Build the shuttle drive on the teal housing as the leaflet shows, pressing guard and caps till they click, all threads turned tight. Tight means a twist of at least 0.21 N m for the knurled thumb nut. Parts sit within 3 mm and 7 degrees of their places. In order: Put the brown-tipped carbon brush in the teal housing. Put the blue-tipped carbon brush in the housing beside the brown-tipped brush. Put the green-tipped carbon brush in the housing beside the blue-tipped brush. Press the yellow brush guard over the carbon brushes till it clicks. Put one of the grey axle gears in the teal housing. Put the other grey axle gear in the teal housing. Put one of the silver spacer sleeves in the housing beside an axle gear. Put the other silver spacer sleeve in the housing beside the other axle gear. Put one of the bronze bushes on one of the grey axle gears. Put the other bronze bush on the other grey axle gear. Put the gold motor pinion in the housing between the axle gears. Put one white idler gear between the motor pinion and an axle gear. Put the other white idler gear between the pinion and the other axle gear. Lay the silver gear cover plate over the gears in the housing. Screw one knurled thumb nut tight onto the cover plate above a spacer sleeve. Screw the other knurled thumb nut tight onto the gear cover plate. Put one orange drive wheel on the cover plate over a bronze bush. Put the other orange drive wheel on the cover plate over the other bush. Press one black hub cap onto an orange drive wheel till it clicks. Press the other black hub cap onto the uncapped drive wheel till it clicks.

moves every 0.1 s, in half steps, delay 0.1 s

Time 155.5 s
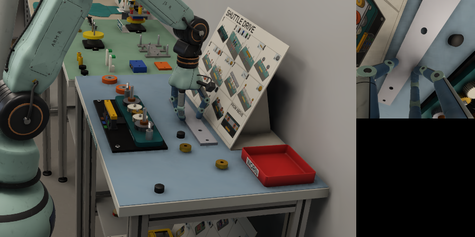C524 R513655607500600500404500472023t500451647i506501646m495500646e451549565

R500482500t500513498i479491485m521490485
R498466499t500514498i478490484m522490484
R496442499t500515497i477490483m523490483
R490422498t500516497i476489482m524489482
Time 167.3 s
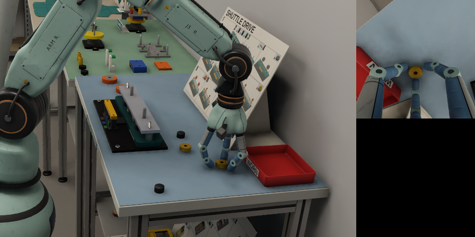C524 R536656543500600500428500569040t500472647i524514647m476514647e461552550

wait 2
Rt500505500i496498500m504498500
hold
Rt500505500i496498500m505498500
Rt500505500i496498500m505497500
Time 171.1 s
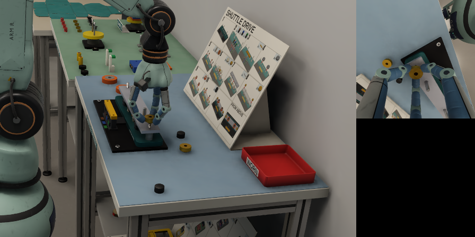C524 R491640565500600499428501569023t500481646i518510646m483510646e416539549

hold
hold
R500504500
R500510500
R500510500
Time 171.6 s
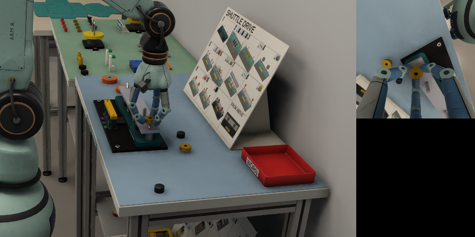C524 R491641565500600499428501569023t500481646i518510646m483510646e416539549

R500508500
hold
Ri485491492m514490492
Rt500514494i483490491m516489491
Rt500515493i481489490m518488490
R500504500500502500500t500516492i481489489m519488489
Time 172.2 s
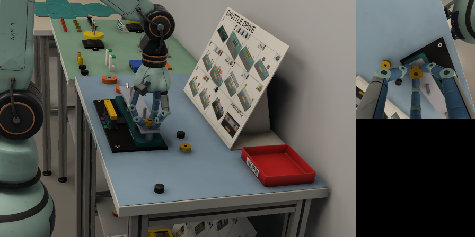C524 R491642565501600499428501569023t500481646i518510646m483510646e417539549

R500504500500512500500
R500502500500528500500
R500502500500560500500
R500502500500592500500
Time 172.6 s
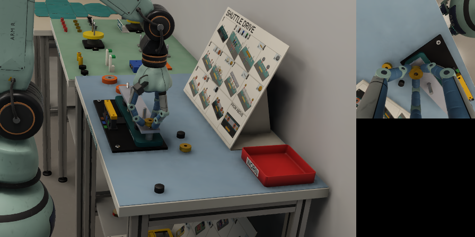C524 R491642565501600500440501580023t500481646i518510646m483510646e416539549

R500502500500608500500
R500502500500612500500
R500502500500610500500
R502502501500608500500
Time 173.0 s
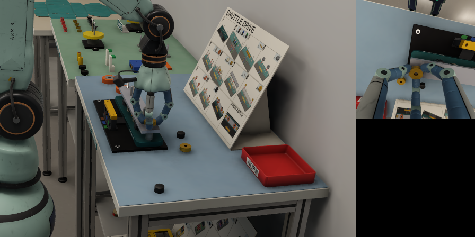C524 R491642565501600500525500597023t500481646i518510646m483510646e416539549

R502502501500610500500
R502502501500610500500
R502502501500610500500
R502502501500612500500
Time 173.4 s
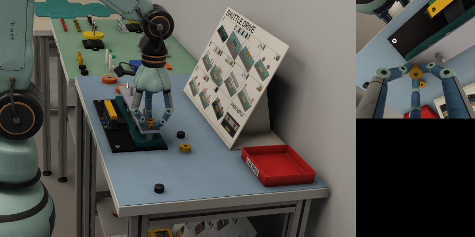C524 R491642565501600499583500556023t500481646i518509646m483510646e416539549

R502502501500610500500
R503502500500612500500
R501502498500610500500
R500502500500610500500i480491489m518487489
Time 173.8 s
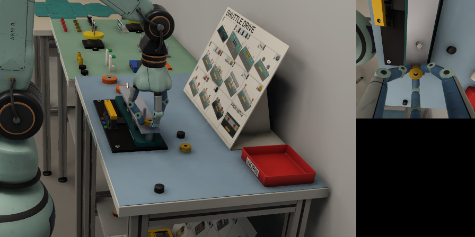C524 R491642565500600499594499466023t500481646i518509646m483510646e417539549

R502502501500612500500
R501502498500610500500
R501502498500610500500
R501502498500610500500
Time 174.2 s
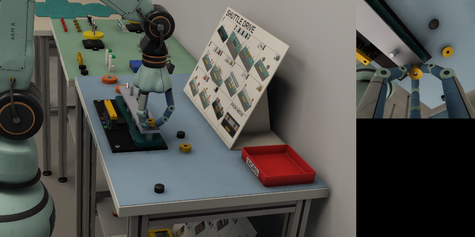C524 R491642565500600500548500412023t500481646i517510645m483509646e417539549

R501502498498612499500
R500502500498612499500i482490490m519489489
R500502500500612500500
R500502500500612500500
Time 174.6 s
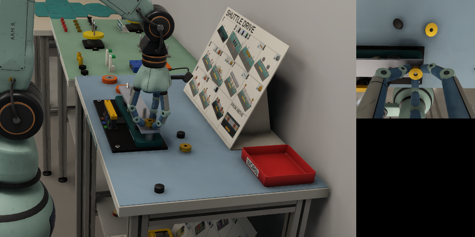C524 R491642565501600500467500406023t500481646i517510645m482509646e417539549

R500500500500610500500
R500500500500602500500
R500502500500564500500
hold
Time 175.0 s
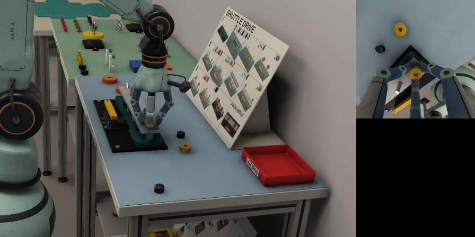C524 R491642565501600500411501455023t500481646i517510645m483510646e416539549

hold
hold
R500502500499494502500t500508497i491494496m510494496
R500502500500482500500t500499500i499500500m501500500
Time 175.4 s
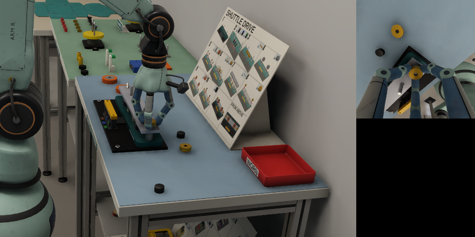C524 R491642565501600500410500457023t500481646i517510646m482509646e417539549

R500502500500448500500t500498500i502501500m498501500
R500502500500414500500t500496500i503501500m497502500
R500502500500398500500
R500500500500396500500
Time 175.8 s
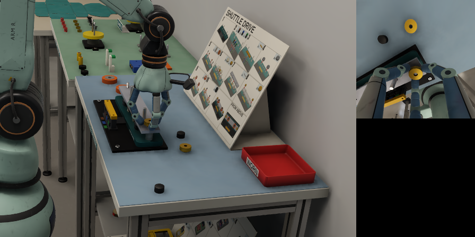C524 R491643565500600500438500421029t500477646i519512646m479511647e417539549

R500498500500398500500t500499500
R500500500500396500500t500499500i501501500m499501500
R500500500500396500500t500499500i502501500
R500500500500396500500t500499500i502501501
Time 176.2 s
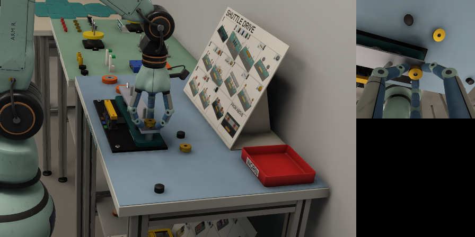C524 R491643565500600499522499402033t500476646i521512646m478512647e417539549

R500500500500396500500
R500500500502398501500
R500500500502398501500
R500500500500396500500
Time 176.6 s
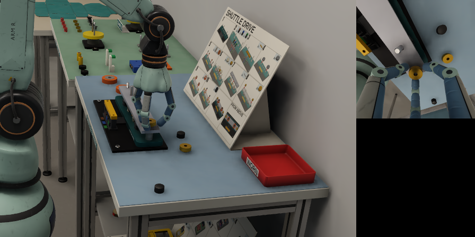C524 R491643565500600500585500447034t500475646i522513647m478512647e417539549

R500500500500396500500
R500500500500396500500
R500500500500398500500
R500500500500398500500
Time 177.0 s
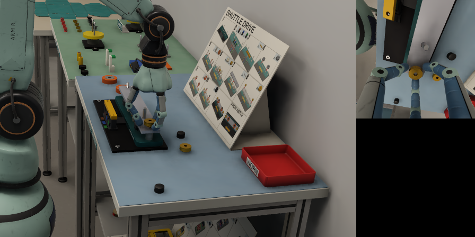C524 R491643565501600499599499514034t500475646i522513647m478512647e417539549

R500500500500396500500
R500500500500396500500
R500500500500396500500
R500500500500396500500
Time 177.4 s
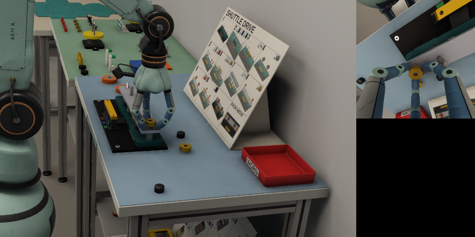C524 R491643565501600500560500580034t500475646i522513647m478512647e416539549

R500500500500396500500
R500500500500396500500
R500500500500396500500
R500500500500396500500
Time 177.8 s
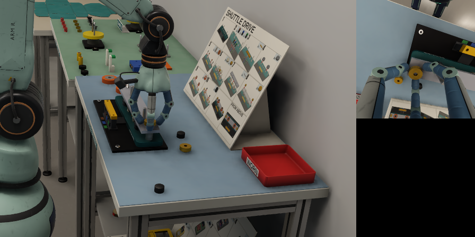C524 R491643565501600500486500599034t500475646i522513647m478512647e416539549

R500500500500396500500
R500500500500398500500
R500500500500396500500
R500500500500402500500
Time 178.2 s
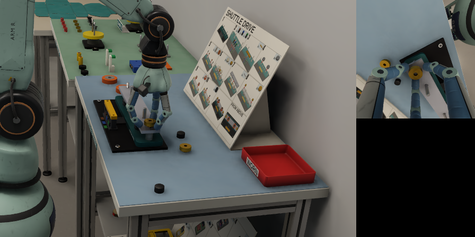C524 R491643565501600500420501560034t500475646i522513647m478512647e416539549

R500500500500438500500
hold
hold
hold
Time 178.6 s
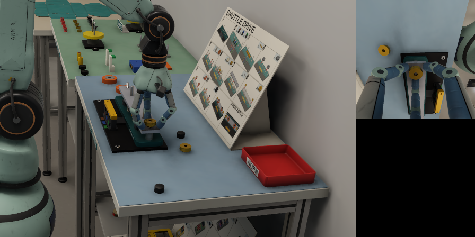C524 R491643565501600500404501527034t500475646i522513647m478512647e417539549

Rt500505500i495497500m505498500
hold
Ri495497500m505498500
Rt500499500m502499500
Rt500506497i492495496m508495496
Rt500512495i485491492m515491492
Rt500517492i479488487m521488487
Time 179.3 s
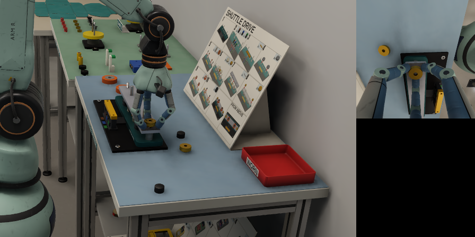C524 R491643565501600500404501527027t500478646i518511647m482511647e416539549

Ri480488488m520489488
R500498500500522500500m519489489
R500498500500566500500t500515493
R500498500500594500500
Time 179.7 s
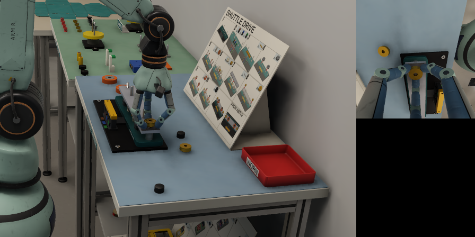C524 R491643565501600500406501533023t500480646i517509646m483510646e417539549

R500498500500604500500
R500498500500604500500
R500498500500604500500
R500498500500604500500
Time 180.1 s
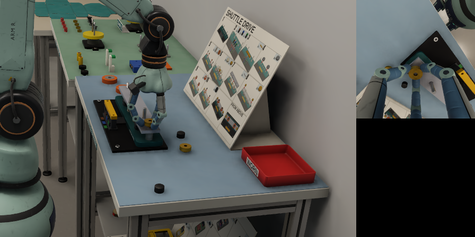C524 R491643565501600500463500593023t500480646i518509646m484511646e416539549

R500498500500604500500
R500498500500604500500i479491488m517487489
R500498500500606500500
R500498500500606500500
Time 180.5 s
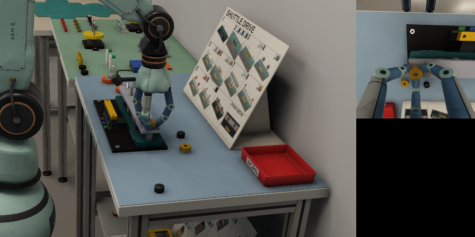C524 R491643565501600500531500595023t500480646i518509646m483510646e416539549

R500498500500604500500
R500498500500604500500
R500498500500606500500
R500498500500606500500
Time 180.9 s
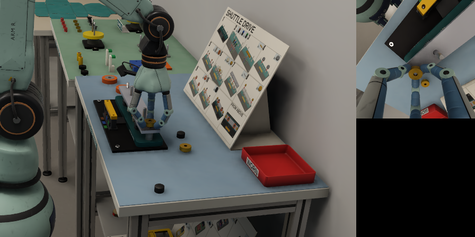C524 R491643565501600499590499544023t500480646i517510646m483510646e417539549

R500498500500606500500
R500498500500606500500i481490489
R500498500500604500500
R500498500500606500500
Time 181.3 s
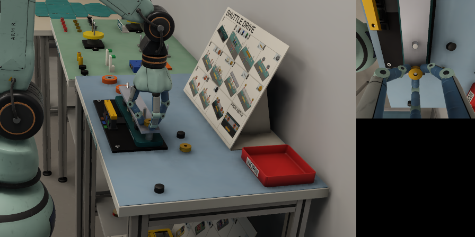C524 R491643565500600499590499457023t500480646i517510646m483510646e417539549

R500498500500606500500
R500498500500606500500
R500498500500604500500
R500498500498604499500
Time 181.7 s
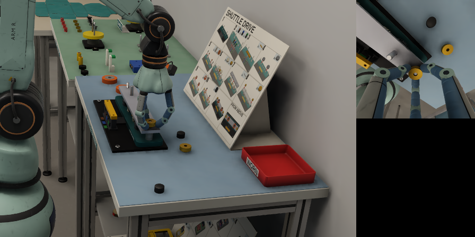C524 R491643565500600500532500405023t500480646i517510646m483510646e417539549

R500498500498606499500
R500498500500606500500
R500498500500604500500
R500498500498604499500
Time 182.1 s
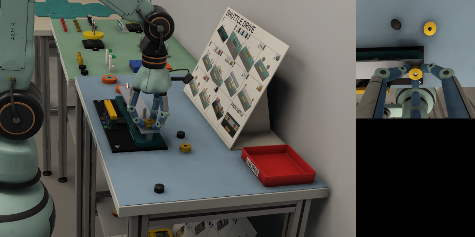C524 R491643565500600500464500407023t500480646i517510646m483510646e417539549

R500498500498606499500
R500498500500584500500
R500498500500540500500
hold
